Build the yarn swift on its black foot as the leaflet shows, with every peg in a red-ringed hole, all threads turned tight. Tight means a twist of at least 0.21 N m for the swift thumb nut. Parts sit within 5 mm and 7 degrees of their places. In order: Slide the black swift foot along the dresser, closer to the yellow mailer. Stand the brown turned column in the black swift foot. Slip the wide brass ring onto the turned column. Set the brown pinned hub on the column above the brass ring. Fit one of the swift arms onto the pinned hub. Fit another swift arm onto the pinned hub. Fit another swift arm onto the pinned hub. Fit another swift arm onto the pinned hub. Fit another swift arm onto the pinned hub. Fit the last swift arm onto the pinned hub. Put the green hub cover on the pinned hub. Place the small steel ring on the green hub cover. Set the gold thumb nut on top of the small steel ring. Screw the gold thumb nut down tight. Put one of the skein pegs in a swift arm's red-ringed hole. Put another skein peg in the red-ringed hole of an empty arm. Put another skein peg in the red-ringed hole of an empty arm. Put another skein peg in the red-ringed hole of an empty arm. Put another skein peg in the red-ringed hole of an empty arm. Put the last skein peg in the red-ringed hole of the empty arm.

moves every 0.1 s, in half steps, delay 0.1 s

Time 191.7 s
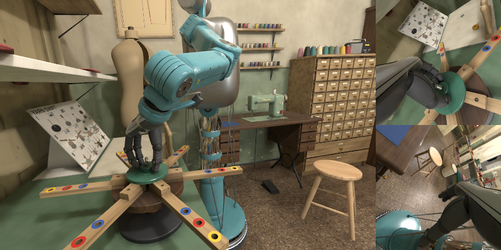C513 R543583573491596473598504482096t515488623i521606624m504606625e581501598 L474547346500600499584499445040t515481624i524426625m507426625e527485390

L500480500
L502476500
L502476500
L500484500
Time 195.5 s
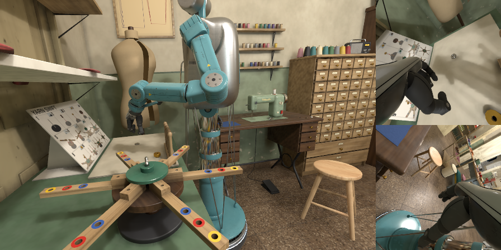C513 R543583573491596473598504482096t515488623i521606624m504606625e582502598 L438557443502600498573498431020t517477606i517429607m506456574e523507407

L463542601502506502500
L461542599500506502500
L463540597500506500500
L465536591500506500500
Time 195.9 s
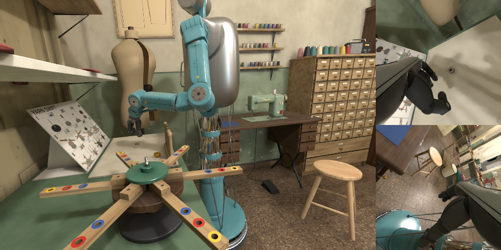C513 R543583573491596473598504482096t515488623i521606624m504606625e581501598 L430566465501600498570498428020t517477606i517429607m506456574e513516420

L471532581
L480522557500502502500
L489512534500502500500
L495506516
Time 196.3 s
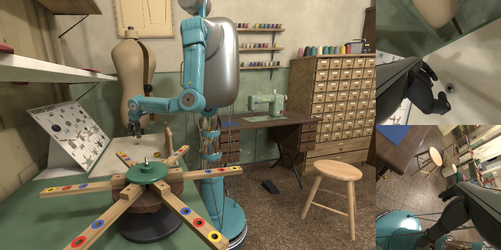C513 R543583573491596473598504482096t515488623i521606624m504606625e581502598 L425572479502600498568497427020t517477606i517429607m506456574e504521431

hold
hold
hold
L500508500
L502520498500502502500
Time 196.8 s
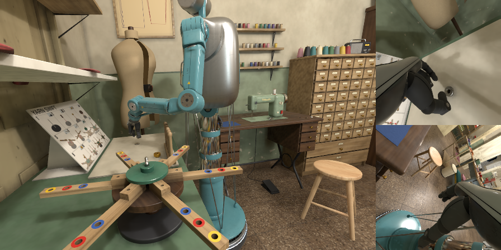C513 R543583573491596473598504482096t515488623i521606624m504606625e581501598 L424572481502600498568498426020t517477606i517429607m506456574e503521433

L502534500
L502542498
L502534500
L500522500
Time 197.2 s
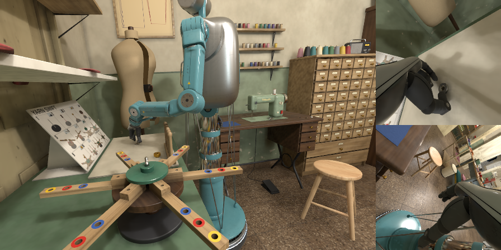C513 R543583573491596473598504482096t515488623i521606624m504606625e581501598 L425580480501600498567498426020t517477606i517429607m506456574e503521433

L500510500
hold
L500500500
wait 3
L500502500
L500504500
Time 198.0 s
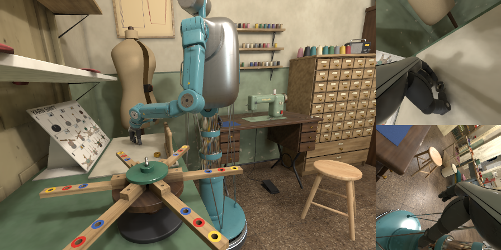C513 R543583573491596473598504482096t515488623i521606624m504606625e581501598 L425582480501600498567498426020t517477606i517429607m506456574e503521434

L500506500
Lt500495500i500504500
Li500504501
Li500504501
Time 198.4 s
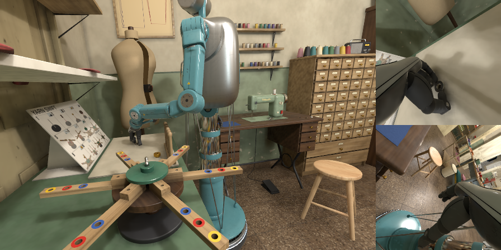C513 R543583573491596473598504482096t515488623i521606624m504606625e581501598 L425582480501600498567498426017t517475606i517431607m506456574e503521434

Li500504501
Lt500498500i500505500
hold
L502504500t500502500i500501500
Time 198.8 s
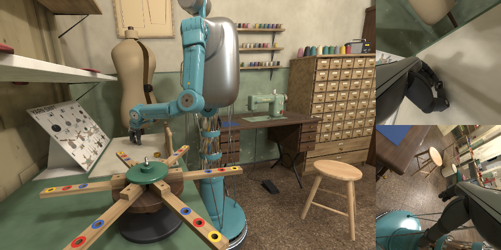C513 R543583573491596473598504482096t515488623i521606624m504606625e581501598 L424582481501600498567498426011t517472606i518435608m506456574e503521434

Lt500499499i500502499m500500499
Lt501496498i501505498m500500497
L502504500t501493498i501506498
Lm500500497
L502506500t500493498i501507498m500500497
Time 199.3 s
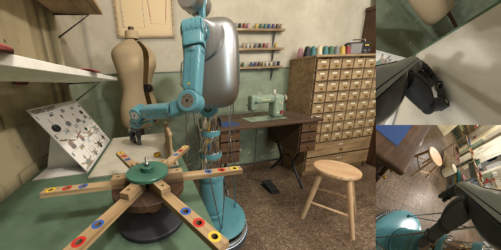C513 R543583573491596473598504482096t515488623i521606624m504606625e581501598 L424582481501600498567498426010t518471606i518436607m506456572e503521434

Lm500500497
Lt500494498m500500497
hold
Li501508497m500500497
hold
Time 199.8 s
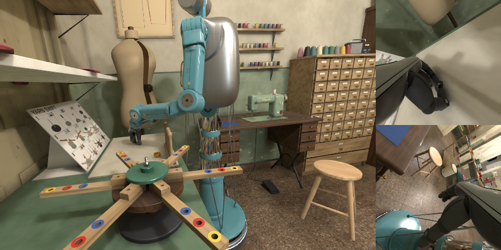C513 R543583573491596473598504482096t515488623i521606624m504606625e581501598 L424582481501600499567499426010t518471606i518436608m506456567e503521434

L500504500m500500497
L502498500
L502490500
L500474498m500499498
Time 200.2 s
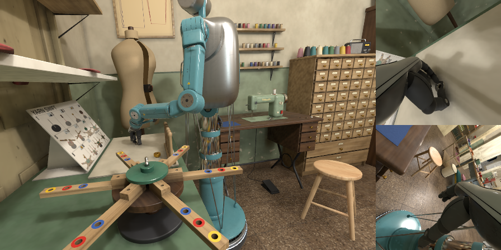C513 R543583573491596473598504482096t515488623i521606624m504606625e581502598 L425582481501600498567498426010t518471606i518436608m506456564e503521434

L500456494
L505436480
L515424462
L524432435
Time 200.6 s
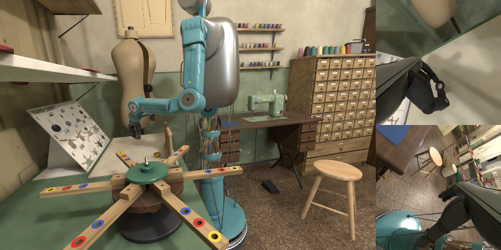C513 R543583573491596473598504482096t515488623i521606624m504606625e581501598 L426569476501600498567498426010t518471607i518436608m506455563e505520428

L531450411e538472433
L537466399
L539476395
L539480395
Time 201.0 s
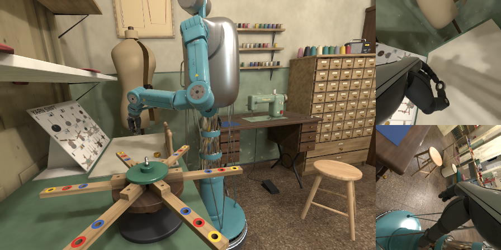C513 R543583573491596473598504482096t515488623i521606624m504606625e581502598 L432561459501600498567498426010t518471607i518436608m506455563e512515417

L539480395e548452442
L537480395e549452452
L537480395e547450458
L539480395e543452465
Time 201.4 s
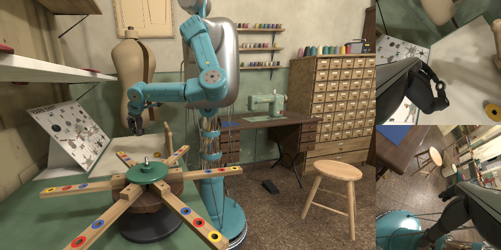C513 R543583573491596473598504482096t515488623i521606624m504606625e582502598 L440557437501600499567499426010t518471607i518436608m506455563e522504404

L539480395e541456473
L539480395e535460479
L539480395e530466485
L539482395
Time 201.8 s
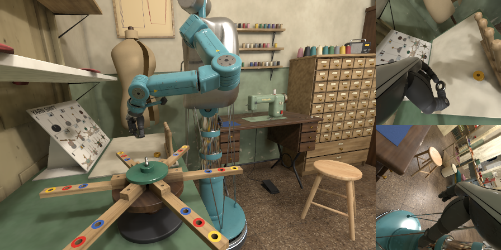C513 R543583573491596473598504482096t515488623i521606624m504606625e582502598 L449552414500600499567499426010t518471607i518437608m506455563e531495398

L537480395
L537480395
L539480395
L539480395
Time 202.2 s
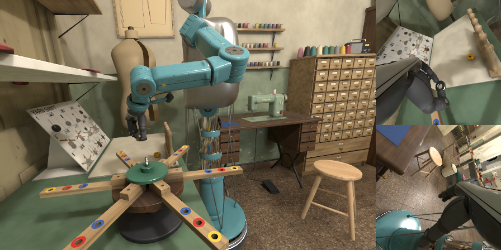C513 R543583573491596473598504482096t515488623i521606624m504606625e581502598 L457548392500600499567499426010t518471607i518437608m506455563e536489396

L539480395
L539480395
L539480395
L537480395
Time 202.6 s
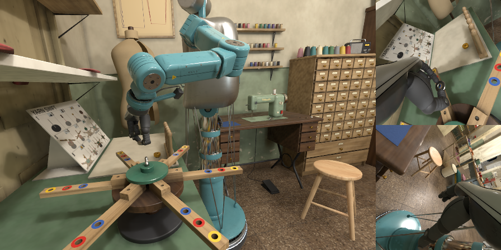C513 R543583573491596473598504482096t515488623i521606624m504606625e582502598 L465543369500600499567499426010t518471607i518437608m506455563e534485392

L535480399
L531486415
L524494433
L513506460
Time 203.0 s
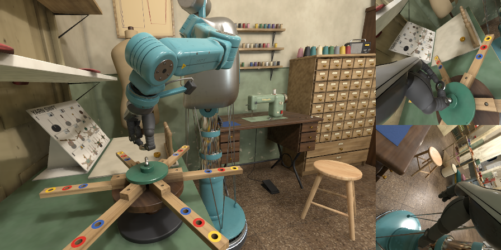C513 R543583573491596473598504482096t515488623i521606624m504606625e582502598 L472540348500600499567499426010t518471607i518437608m506455563e523478385

L505516482
L502516494
hold
hold
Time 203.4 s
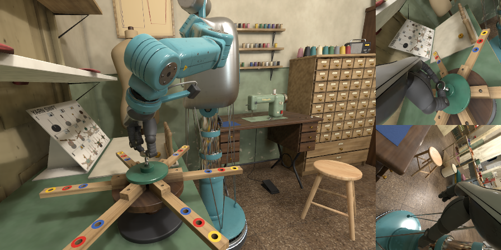C513 R543583573491596473598504482096t515488623i521606624m504606625e582502598 L473542346501600498567498426010t518471607i518437608m506455563e520478385

Lt499494497
hold
hold
L500504500
L500508500
